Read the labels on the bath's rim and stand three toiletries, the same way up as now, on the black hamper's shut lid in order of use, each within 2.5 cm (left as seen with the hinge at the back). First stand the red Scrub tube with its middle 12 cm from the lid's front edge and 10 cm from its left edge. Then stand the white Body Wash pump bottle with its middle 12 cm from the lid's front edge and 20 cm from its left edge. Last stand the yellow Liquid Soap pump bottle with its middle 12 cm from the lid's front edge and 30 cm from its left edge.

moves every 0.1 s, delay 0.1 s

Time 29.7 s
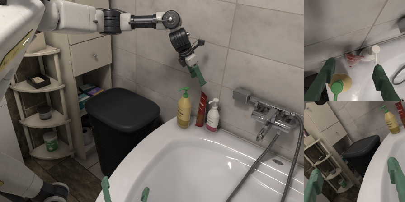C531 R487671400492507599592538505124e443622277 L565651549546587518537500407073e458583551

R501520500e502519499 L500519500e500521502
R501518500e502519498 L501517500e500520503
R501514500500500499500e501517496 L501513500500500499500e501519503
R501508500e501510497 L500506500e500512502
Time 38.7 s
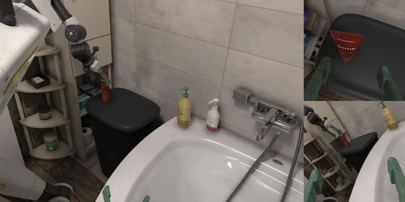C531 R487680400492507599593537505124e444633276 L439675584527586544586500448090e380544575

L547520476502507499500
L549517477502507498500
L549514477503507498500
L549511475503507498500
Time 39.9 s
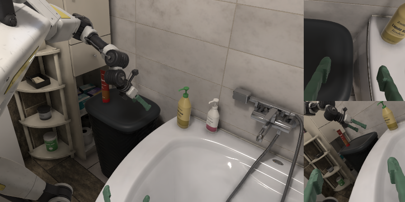C531 R487680400492507599593537505124e444633276 L500686545547578541565500424090e424600570

L546493468502505498500
L548493472502504498500
L550493475501503498500
L551494479501502499500e536506477
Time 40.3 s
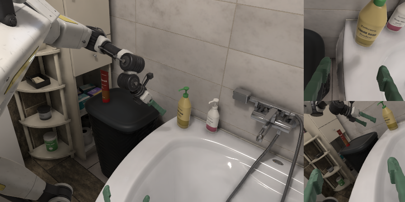C531 R487680400492507599593537505124e444633276 L520682532552576539560500420090e440608560

L552494482501502499500e534501478
L553494487e531499479
L554495492e529497480
L555496497500500499500
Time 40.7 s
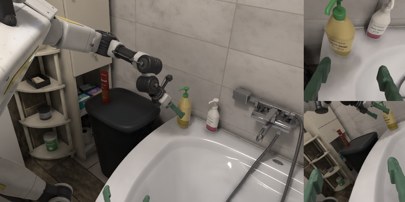C531 R487680400492507599593537505124e444633276 L542680525553575539559501419090e455608550

L553497501
L546499504500499499500
L539499506
L528500506
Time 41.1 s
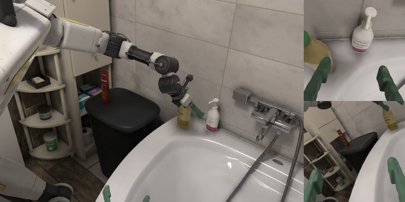C531 R487680400492507599593537505124e444633276 L564679526552575540560501420090e465605541

L519499505500500498500
L509500503
L503500502500500499500
hold
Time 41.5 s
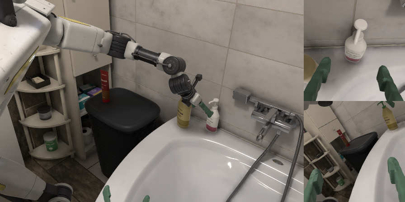C531 R487680400492507599593537505124e444633276 L571679527553574540560500420090e467604539

hold
L506507504
L513514510
L520521515
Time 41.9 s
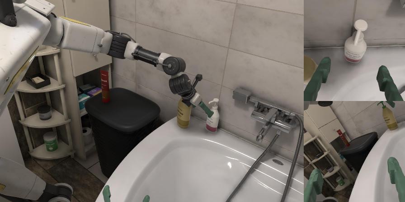C531 R487680400492507599593537505124e444633276 L572681529553574540560500420090e468604538

L525526518
L526528519
L525527519
L522523517
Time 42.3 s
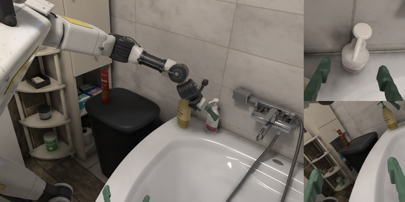C531 R487680400492507599593537505124e444633276 L581691535553575540560501420090e472606531

L519518513
L514513509
L510510507
hold
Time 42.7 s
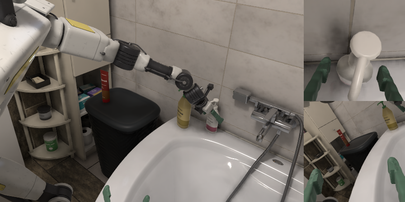C531 R487680400492507599593537505124e444633276 L589699541553575540560500420090e478608518

L502502501
hold
hold
L500500500500500500460
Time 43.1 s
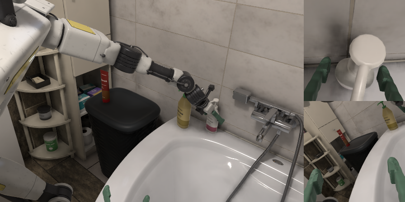C531 R487680400492507599593537505124e444633276 L590700542553574540560500420090e480609514

L500500500500500500460
L500500500500500500460
L500500500500500500460
L500500500500500500460
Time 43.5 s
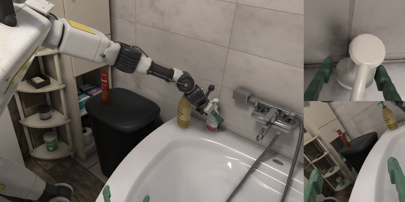C531 R487680400492507599593537505124e444633276 L590700542553574540560500420069e480609514

L500500500500500500490
L500499500500500500490
L500491500500500500490
L500480500
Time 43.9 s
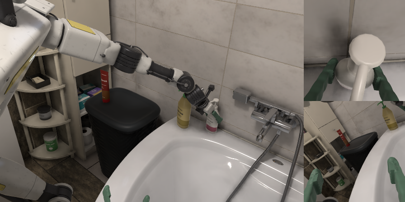C531 R487680400492507599593537505124e444633276 L590700542553574540560500420064e479608515

L500476501
L500479500
L500488500
L501494499
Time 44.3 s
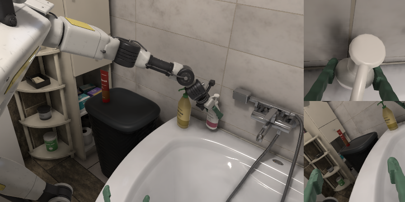C531 R487680400492507599593537505124e444633276 L590692542553574540560500420064e478604522

L500498500
hold
hold
hold
L493497492
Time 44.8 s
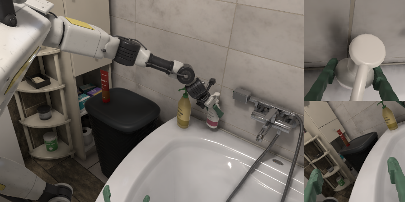C531 R487680400492507599593537505124e444633276 L590691542553574540560500420064e478604522

L484494484
L475492477
L470490474
L464490472
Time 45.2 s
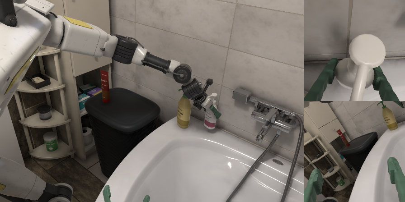C531 R487680400492507599593537505124e444633276 L583689535554574540560500420064e472605532

L458489473
L452490478500501500500e479503524
L450489486
L448492497500501501500
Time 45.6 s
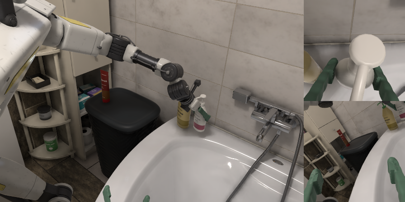C531 R487680400492507599593537505124e444633276 L565685525555574540559500419064e462607543

L448494508500501501500
L450496519501501500500
L452497527
L454498531
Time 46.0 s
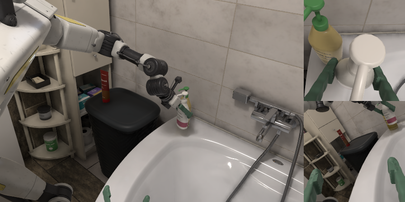C531 R487680400492507599593537505124e444633276 L543682529556573539558500418064e448606556

L455498532500499500500
L455499533500498500500
L455500533500496500500
L455500533500495501500
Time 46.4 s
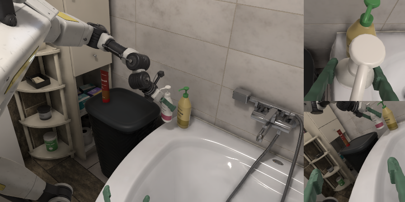C531 R487680400492507599593537505124e444633276 L527681541555573540559500419064e434601566

L455499533500494501500
L455499532500494500500
L454500531500494500500
L454501531500493501500
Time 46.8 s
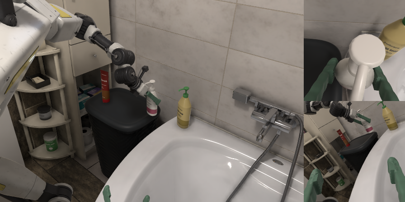C531 R487680400492507599593537505124e444633276 L508682555552573544565500424064e418592574

L454501531500493501500
L454501531500493500500
L454501531500493500500
L454503530499493501500
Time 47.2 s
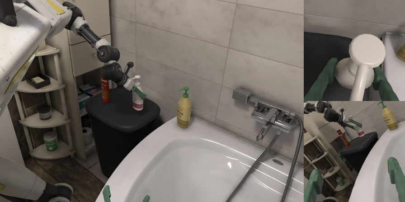C531 R487680400492507599593537505124e444633276 L488682568546574549573500431064e404581578

L454504530500493501500
L456507528500494500500
L459510526500494500500
L469515519500496500500
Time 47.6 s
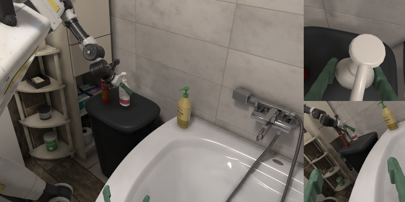C531 R487680400492507599593537505124e444633276 L467685582540574553580500440064e392568579

L481519511500497500500
L492519505
L497514502
L499507500
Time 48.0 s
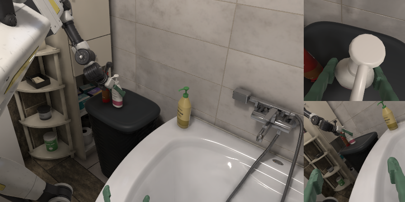C531 R487680400492507599593537505124e444633276 L460693587538574555582500443064e393572579

L499502499
hold
hold
L500500499500500500528
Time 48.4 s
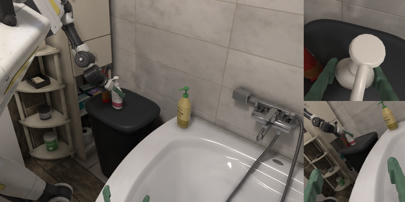C531 R487680400492507599593537505124e444633276 L459694587538574555582500443064e393572579

hold
hold
hold
hold
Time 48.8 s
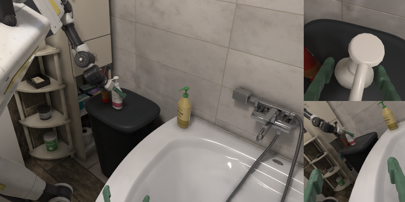C531 R487680400492507599593537505124e444633276 L460694586538574555582500443084e393572579

hold
hold
L498495496
L494488490
L491481481
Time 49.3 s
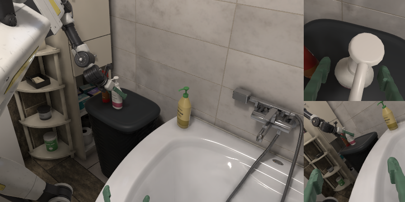C531 R487680400492507599593537505124e444633276 L459694586538574555582500443092e393572579

L489476473500501501500
L496476464499504501500e493491499
L506480458498506501500e496500499
L520489458498507501500
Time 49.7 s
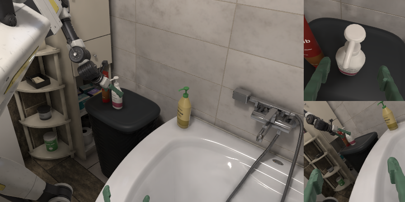C531 R487680400492507599593537505124e444633276 L456684575539575553580501441092e390566579

L532498462499509501500
L541502469499510501500
L546501476499510501500
L549497482500510500500
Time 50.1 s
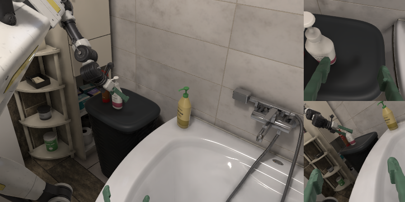C531 R487680400492507599593537505124e444633276 L468682558545576547572500431092e396574579

L550492485500510500500
L550488487500510500500
L550485489500510500500
L549484489500509500500
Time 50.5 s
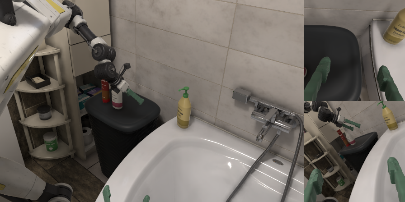C531 R487680400492507599593537505124e444633276 L489679552551576539561500421092e407582578

L549482489500509500500
L549482489499508501500
L548482489499508501500
L543483489499507501500
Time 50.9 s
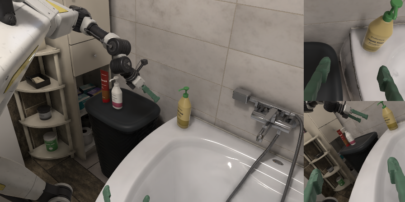C531 R487680400492507599593537505124e444633276 L510671547555577532550500413092e417586575

L536485489499505502500
L527489491500504502500
L519492493500503501500
L510496496
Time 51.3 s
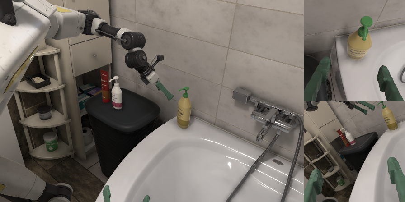C531 R487680400492507599593537505124e444633276 L526665543556579526543500410092e428589572

L504498499
hold
hold
L501501500500500500512
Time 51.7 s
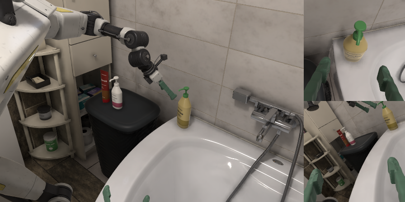C531 R487680400492507599593537505124e444633276 L529664542556579526541500409092e431589571

L506506503
L512513506
L519521509
L524526511
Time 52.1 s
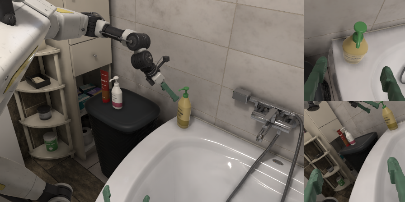C531 R487680400492507599593537505124e444633276 L534669544555579526542500409104e432592570

L527528511e512511493
L527528512
L526527512
L524526511
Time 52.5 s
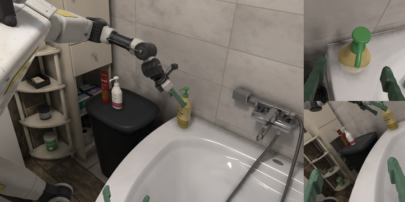C531 R487680400492507599593537505124e444633276 L544680548555579526542501409104e437596567

L520522510
L517518507
L512512505
L508509504
